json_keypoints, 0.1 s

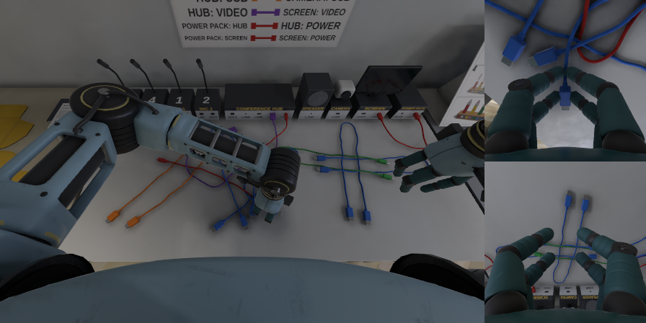R 290 -371 191, 1 0 -100, 0 100 0, 27, tips 19 -21 131, 19 22 131, -19 22 131, -19 -22 131. L 280 -72 31, 0 0 -100, 89 -46 0, 0, tips 18 7 132, 19 -8 131, -19 -12 131, -19 13 130. Base. Head 0 60. Camera 119 -3 570, 50 0 -87, 0 -100 0
{"right": {"points": [288.7, -371.1, 310.6, 289.8, -394.6, 190.6, 289.8, -347.5, 190.6], "thumb": [18.6, -21.3, 131.1], "index": [18.6, 22.0, 131.1], "middle": [-18.6, 21.9, 131.2], "ring": [-18.6, -21.7, 131.2]}, "left": {"points": [280.5, -72.5, 151.2, 289.3, -76.6, 31.2, 271.6, -67.4, 31.3], "thumb": [17.9, 7.2, 131.7], "index": [18.6, -8.0, 131.4], "middle": [-18.6, -12.3, 130.6], "ring": [-18.6, 12.6, 130.0]}, "base": [0.0, 0.0, 0.000], "head": [-0.001, 1.049]}

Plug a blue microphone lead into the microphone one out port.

{"right": {"points": [288.7, -371.2, 310.5, 289.9, -394.5, 190.5, 289.8, -347.4, 190.5], "index": [18.6, 22.3, 131.0], "middle": [-18.6, 21.8, 131.2], "ring": [-18.6, -22.1, 131.4]}, "left": {"points": [280.6, -86.4, 138.2, 289.6, -90.5, 18.2, 271.1, -82.9, 18.2], "thumb": [18.3, -27.3, 106.3], "index": [18.6, 37.5, 89.2], "middle": [-18.6, 31.4, 93.8], "ring": [-18.6, -30.6, 94.3]}, "base": [-0.1, 0.2, 0.000], "head": [-0.001, 1.047]}
